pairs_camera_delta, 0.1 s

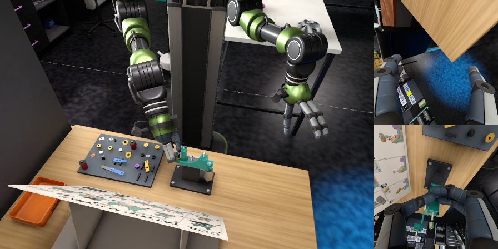R -30 86 698, 29 73 63, -7 -64 77, 0, tips 0 -9 129, 12 2 128, -12 11 132. L 338 21 713, 20 98 6, -21 -1 98, 126, tips 0 75 145, 12 -74 147, -12 -74 147. Base. Camera 1533, 1 -69 -72

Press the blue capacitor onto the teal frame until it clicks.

R: position x=+0 y=+0 z=+1 rotation rx=+0.1 ry=+0.0 rz=+0.0 grip=+7 thumb thumb_x=+0 thumb_y=-4 thumb_z=+0 index index_x=+0 index_y=+7 index_z=+1 middle middle_x=+0 middle_y=+4 middle_z=+0 | L: position x=+0 y=+0 z=+0 index index_x=+0 index_y=+0 index_z=+0 middle middle_x=+0 middle_y=+0 middle_z=+0 | base forward=+0 left=+0 turn_left=+0.0
